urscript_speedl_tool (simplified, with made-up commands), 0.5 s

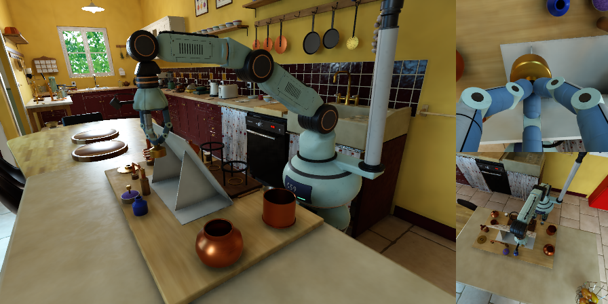R -220 200 683, 0 100 0, 3 0 100, 3, tips 0 -8 146, 9 5 147, -9 5 147. Base. Camera 477, -1 34 94, 100 4 0

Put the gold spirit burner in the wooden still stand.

speedl(in_tool([-0.086, 0.095, -0.187, -0.02, 0.01, 0.06]), a=5)
rq_move(238)
set_thumb([0.000, 0.000, 0.000])
set_index([0.000, 0.000, 0.000])
set_middle([0.000, 0.000, 0.000])
set_base([0.000, 0.000, 0.000])
